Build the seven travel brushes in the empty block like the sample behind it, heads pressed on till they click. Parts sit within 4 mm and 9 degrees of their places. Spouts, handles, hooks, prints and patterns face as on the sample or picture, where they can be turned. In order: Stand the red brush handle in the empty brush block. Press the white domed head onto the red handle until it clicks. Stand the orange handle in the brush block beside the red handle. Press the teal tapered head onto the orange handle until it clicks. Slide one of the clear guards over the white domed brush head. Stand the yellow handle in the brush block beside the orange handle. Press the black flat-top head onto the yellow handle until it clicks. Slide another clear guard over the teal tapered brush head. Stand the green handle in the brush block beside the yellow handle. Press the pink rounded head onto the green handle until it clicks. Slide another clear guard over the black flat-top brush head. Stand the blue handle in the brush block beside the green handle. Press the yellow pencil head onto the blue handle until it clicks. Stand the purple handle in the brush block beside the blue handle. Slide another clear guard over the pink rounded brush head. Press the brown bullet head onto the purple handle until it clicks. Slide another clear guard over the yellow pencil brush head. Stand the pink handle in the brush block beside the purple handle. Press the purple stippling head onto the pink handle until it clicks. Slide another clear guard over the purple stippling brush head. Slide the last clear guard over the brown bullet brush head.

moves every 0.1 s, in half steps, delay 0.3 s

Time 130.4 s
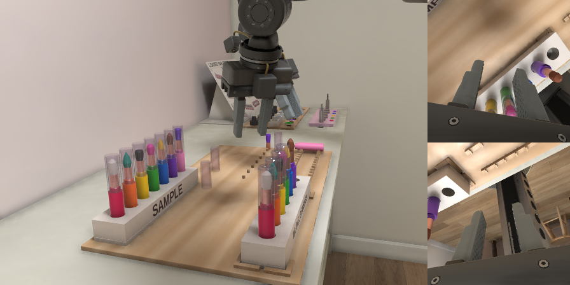C514 R545534466536589472561501579033e562451527 L512534422488596527595502532036e511446347

R531508612502484502500 L447532590511462506500
R531526612502484502500 L461532569511466506500
R531546606502484500500 L474532544509474504500
R528566600502484500500 L488532521505486503500
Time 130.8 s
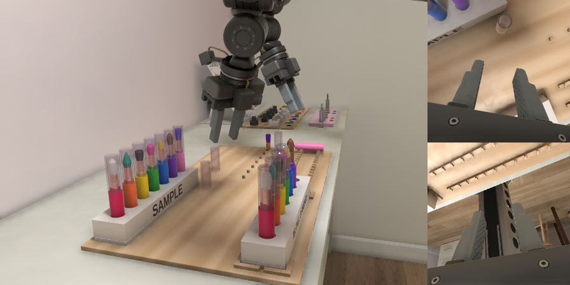C514 R551535488537590476552501585033e573446534 L501541442478593530583501556036e515455364

R524578591502484502500e510524510 L493532505e507518513
R519586576502486502500e504538507 L498530498
R516582558502488502500e499548504 L500524498
R511562535502492502500 L502518498
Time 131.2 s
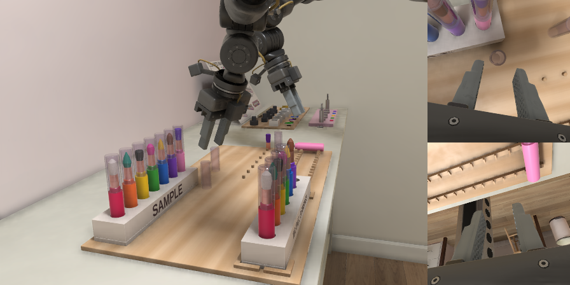C514 R557542509539590481543501590033e580450540 L495547452471591530571500570036e519463374

R503538516 L500508500
R500516502
hold
R500500498500500500500
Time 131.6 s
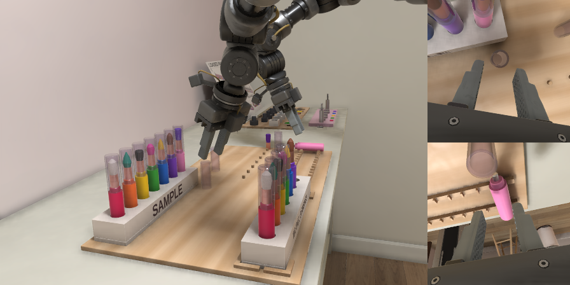C514 R560558522540590485535500593033e581458541 L495552452470591530571500570036e519465375

hold
R500500500 L500500500
R500502500 L498504502
R500508500 L496510503
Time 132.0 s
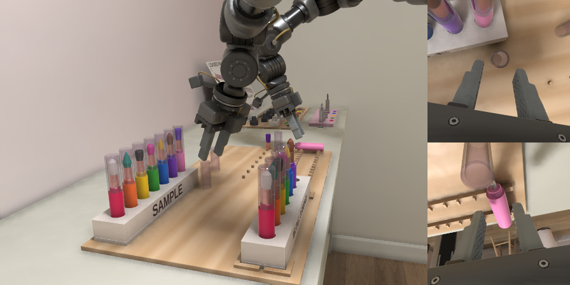C514 R560560522540591485535500594033e580459541 L495552452470591530571500570036e520466375

R500522498 L493522507
R500538500 L486538513
R500542500 L487544515
R500532500 L488536513
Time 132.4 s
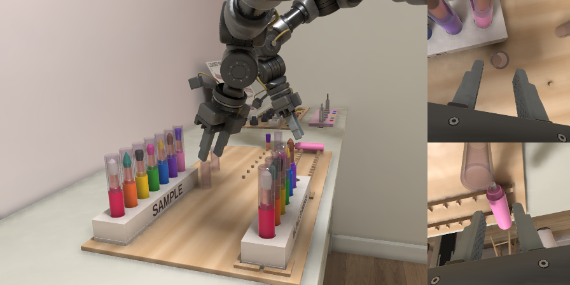C514 R560560522540591485535500594033e580459541 L494553452470591530571500570036e520466375

R500518500 L493518507
hold
hold
hold
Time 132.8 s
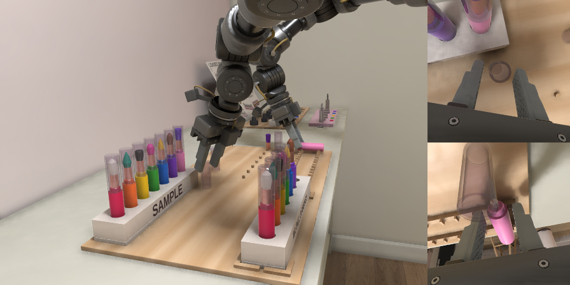C514 R560567522540590485535500594033e578463539 L492560455470591530571500570036e522472378

R500500500500500500482 L500500500500498500484
R500500500
L500500500
hold
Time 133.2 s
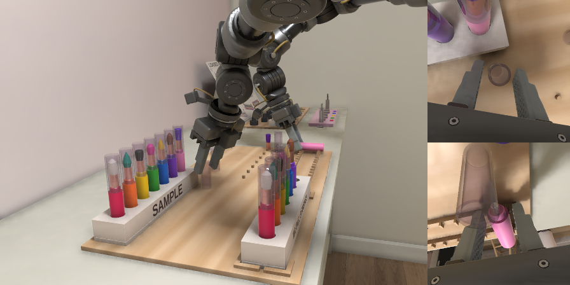C514 R560568522540591485535500594033e578464539 L492561455470591530571500570036e523473379

hold
L500500498500500500497
R500494500 L500496500
R500482500500500500490 L500490500
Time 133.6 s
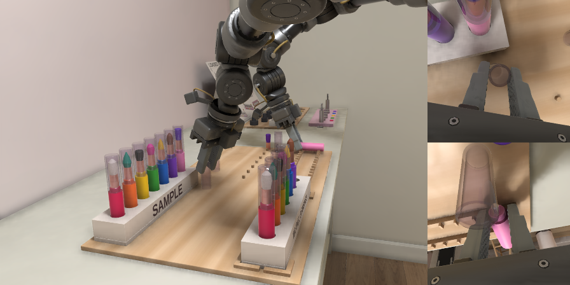C514 R560568522540591485535500594022e578464539 L492561455470591530571500571023e523473379

R499466494499498504500 L504472497500502500500
R498450488496494509500 L507446493500506500500
R493448475493488518500 L515418481500514500500e474432460
R489458457491482526500 L529402464500524500500e467414439
R487470444490478531500 L542398447500530500500
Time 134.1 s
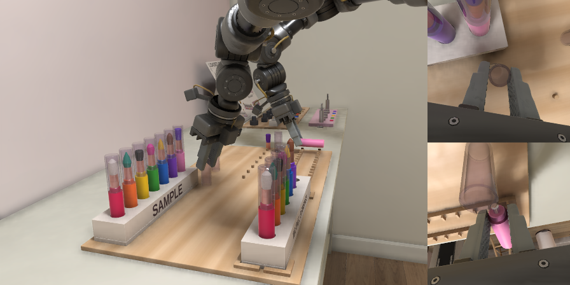C514 R560564522538591485534501594022e579462540 L492558455470591530571500570023e522472379

R483474434486476533500 L551400439500530500500
R482476430486476533500 L556406434500532498500
R482478430487478535500 L557414429500532498500
R480476431487478535500 L560430425500534498500e486438411
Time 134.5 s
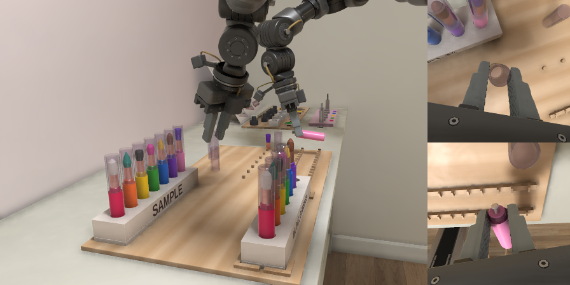C514 R558557513524596484521511597022e588458544 L498540448475590534581501558023e517458369

R480476433487478535500 L564454422500536498500
R480474431486476533500 L567476419500536498500
R482476430486476533500 L567492419500536498500
R482476428486476533500 L565498420500536500500
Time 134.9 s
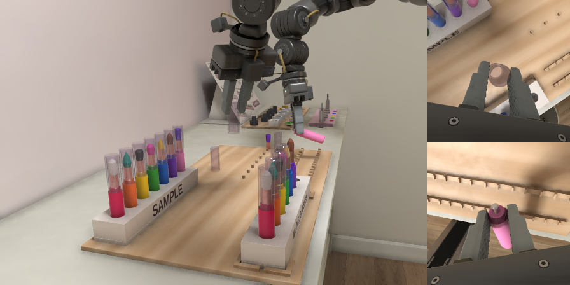C514 R554552500504597477502523597022e595457547 L509524434483590539592500540023e513444351

R482478430489478535500 L561502427500538500500
R482476432489478535500 L553502438498534498500
R482476432487478535500 L538502456498528498500e502494459
R482478432486476533500 L522500475500518498500e501498473
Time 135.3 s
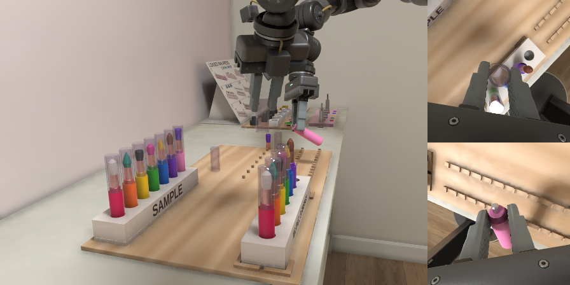C514 R550547486487594469480528594022e599458549 L521522419492590542599501517023e511441335

R482484432486476533500 Le502496489
R480488431486476533500 L504502497
R482494430486476533500
R482496430487476535500
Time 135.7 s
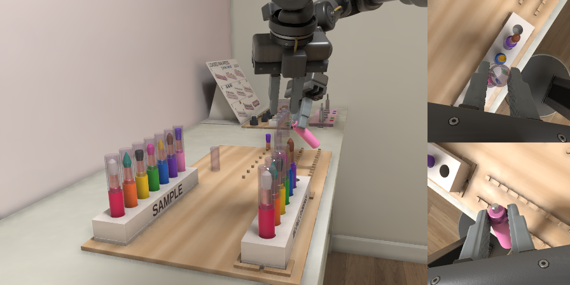C514 R547543473472586458460529587022e601461549 L528522411500590543600500500023e511441326

R482498430487478535500
R482500430487478535500
R482500430487476535500
R482500430487476535500
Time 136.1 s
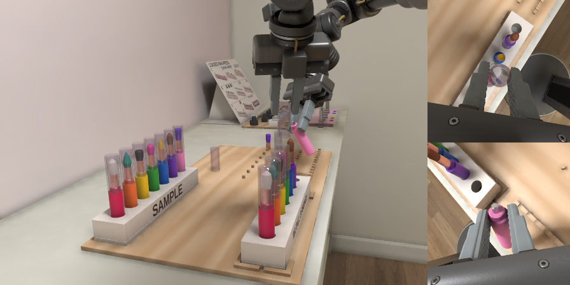C514 R543542460461575446440524577022e599467549 L528522411500590543600500500023e511441325

R482500432487476535500e474548483
R485500434486478533500
R486498442488478533500
R489500455489480529500
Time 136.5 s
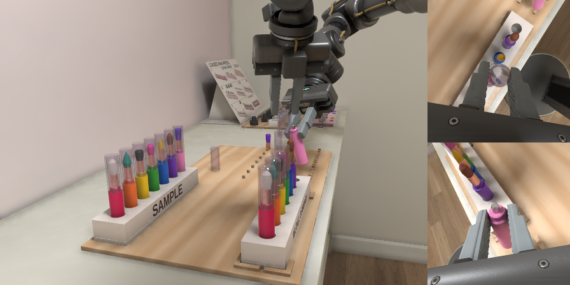C514 R540542446455560434425514564022e596476547 L528522411500591543600500500023e511441325

R495500473492486522500
R497500486494492511500
R499498494
hold
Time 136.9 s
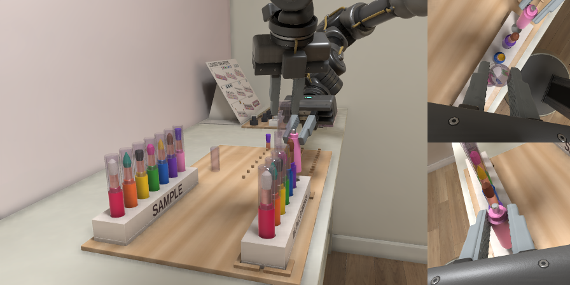C514 R537542436454545423415502552022e592485543 L528522411500590543600500500023e511441326

hold
hold
R500502500 L501500504
R500506498 L504502509
R500516498 L508506521
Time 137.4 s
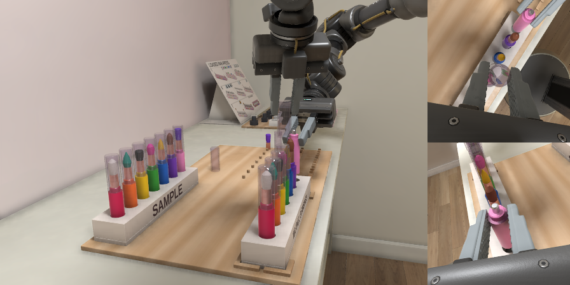C514 R537541435454542422414500550022e591487543 L528522411500590543600500500023e511441326

R502526500 L512510530
R502536502 L512510528
R500540502 L506506519
R500538500 L504502507
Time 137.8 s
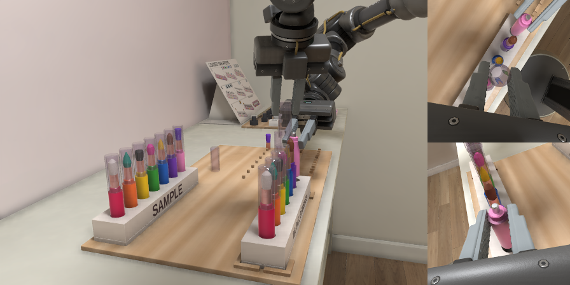C514 R537543434454542422414501550022e591488542 L529523414500590543600500500023e511441328

R500532498
R500522498502500502500
R500512500502500502520
R500504500
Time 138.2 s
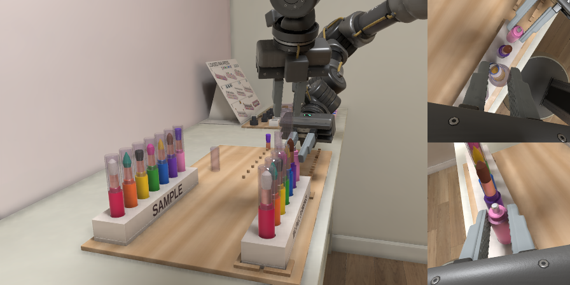C514 R537551435455542421414501550022e591492541 L530524417500591542600500500023e510442332

hold
hold
R500498500500500498500
R500494502499502494500
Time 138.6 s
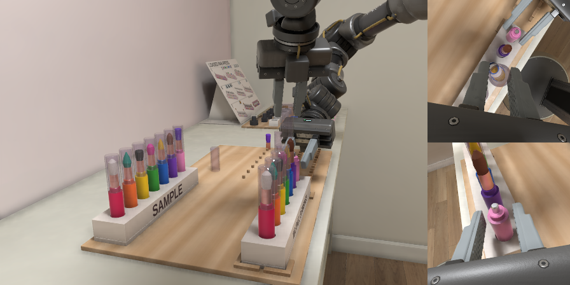C514 R537553435454542422414500550040e591494540 L530524417500591543600500500023e510442332

R502486508498504490500
R502464520494506481500
R501442535492510471486e515436525
R499420547491514463500e523414532
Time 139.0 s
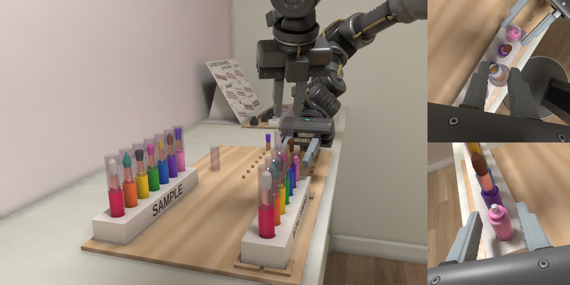C514 R537552435455543422414502551042e591494540 L530524417500590543600500500023e510442332

R501414555492514461500e533410532
R501422557492514461500
R502440559492516461500
R501470557494516460500
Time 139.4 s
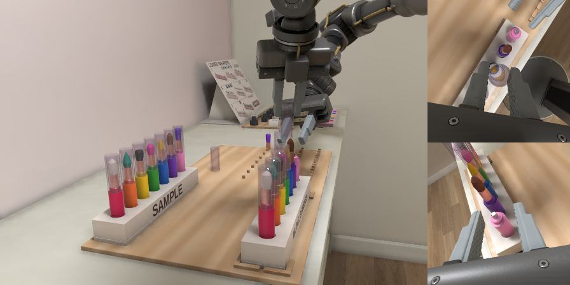C514 R537541442458548423420521557029e594483544 L530524417500590543600500500023e510442332

R500494559494516460500
R499510557494518460500
R500514559495520462500
R499514557495520462500
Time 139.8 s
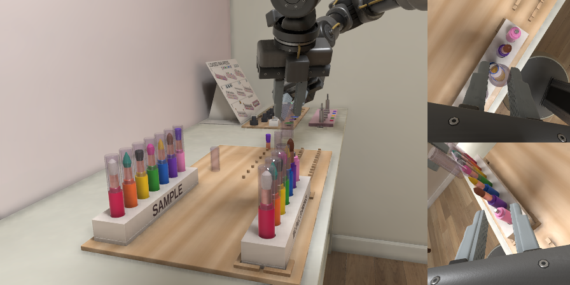C514 R537531453463555425435543563028e602471549 L530524417500590543600500500023e510442332

R501516557497518464500
R501516557497518464500
R499516557497520464500
R500516559497522464500
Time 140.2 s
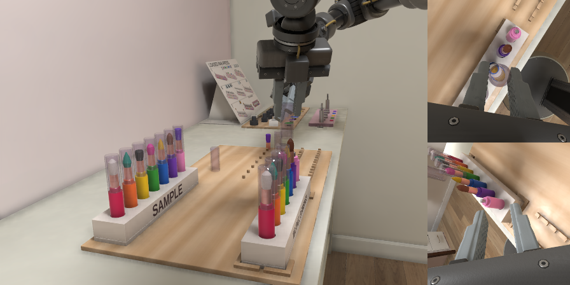C514 R537534465468560427457560568028e606468550 L530524417500590543600500500023e510442332

R500516559499522464500
R502516559499522464500
R499516557499524464500
R499516557501524465500e496490499
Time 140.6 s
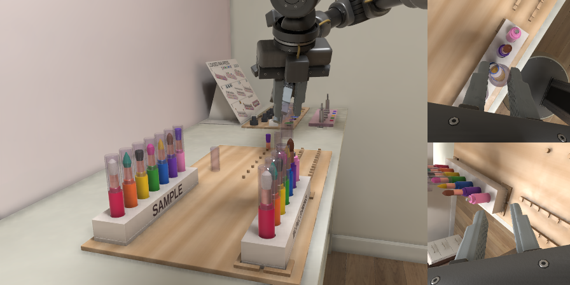C514 R537537476474566429482569570028e608467551 L530524417500590543600500500023e510442332

R499514557501524465500e493490497
R501514557501524465500e489486498
R502516559501524465500e485490499
R501516557504524467500e485494497
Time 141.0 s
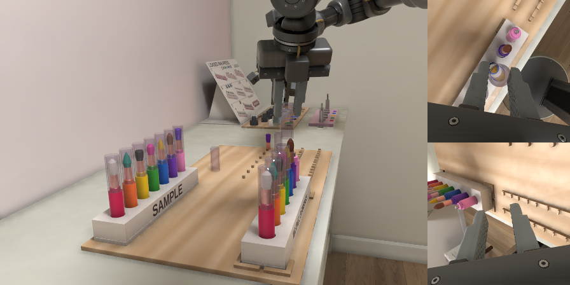C514 R537540487479571432510570571028e609466551 L530524417500591543600500500023e510442332

R502516559504526467500
R499516557504526467500
R500516559504526467500
R499516557506526468500
